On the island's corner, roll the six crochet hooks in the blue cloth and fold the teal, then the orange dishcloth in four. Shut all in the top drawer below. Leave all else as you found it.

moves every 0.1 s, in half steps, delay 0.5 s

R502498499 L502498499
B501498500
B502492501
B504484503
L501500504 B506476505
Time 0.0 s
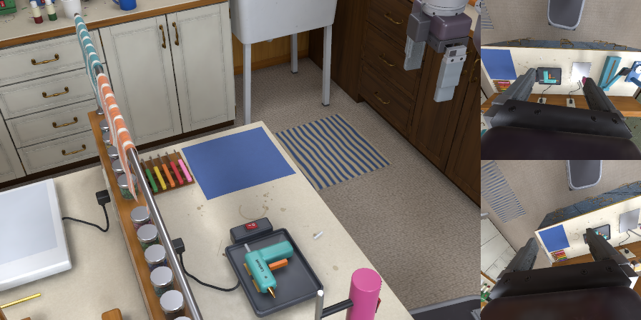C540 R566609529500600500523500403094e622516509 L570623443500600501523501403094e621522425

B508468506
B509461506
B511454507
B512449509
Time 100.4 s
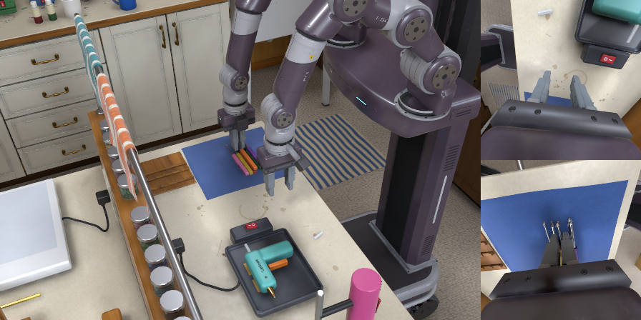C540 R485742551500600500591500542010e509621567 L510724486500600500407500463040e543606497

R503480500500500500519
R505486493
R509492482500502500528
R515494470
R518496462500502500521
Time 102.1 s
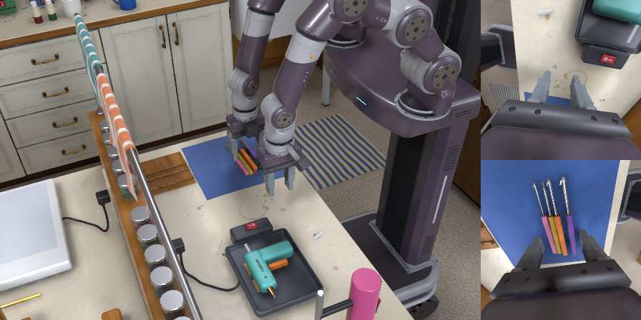C540 R492738537500600500591500541070e516619559 L510724486500600500407500463040e543606497

R500510503
R500512503500502500500
R501514504
R501514504500500500500
R500514503
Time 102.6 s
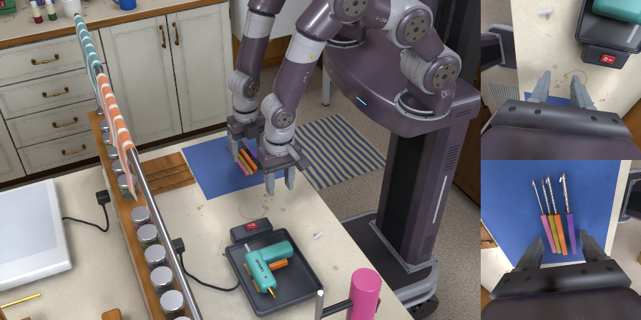C540 R492738537500600500591500541070e516620559 L510724486500600500407500463040e543606497

R500514503
R501512504
R501506504
hold
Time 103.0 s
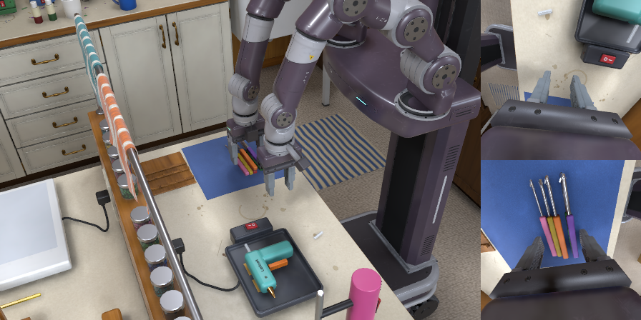C540 R492741537500600500592500540070e515622559 L510724486500600500407500463040e543606497

hold
R501498502500502500497
R501498502500502500496
hold
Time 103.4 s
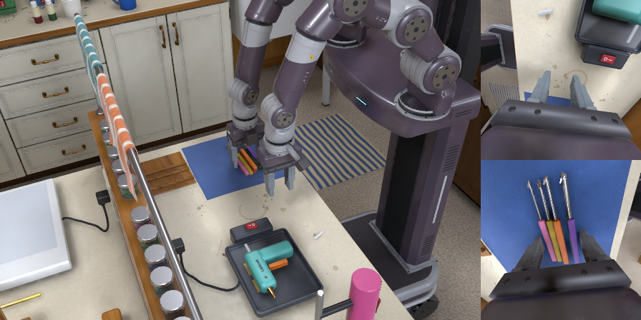C540 R492744537500600500591500541070e514624558 L510724486500600500407500463040e543606497

R501498502500500500497
hold
R503498500500502500497
hold
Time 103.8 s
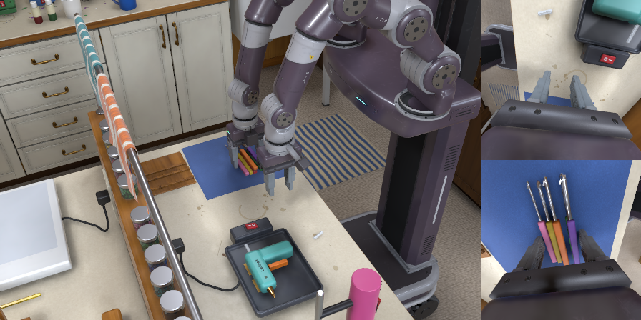C540 R492744538500600500592500540066e514625558 L510724486500600500407500463040e543606497

R501498502500502500497
R501498502
R501498502500502500497
hold
